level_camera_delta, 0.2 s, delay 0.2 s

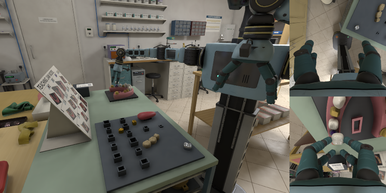R -232 318 1117, -28 96 -6, 18 -1 -98, 25, tips 19 -20 131, 19 21 131, -19 13 129, -19 -13 129. L 275 138 393, 0 100 0, -69 0 72, 112, tips 19 66 131, 19 -66 131, -19 -66 131, -19 66 131. Base. Camera 418, 0 37 93, 100 0 0

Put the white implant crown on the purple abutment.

R493504510501499501485t500504499i500493498r500500500 L500500500 B500500500
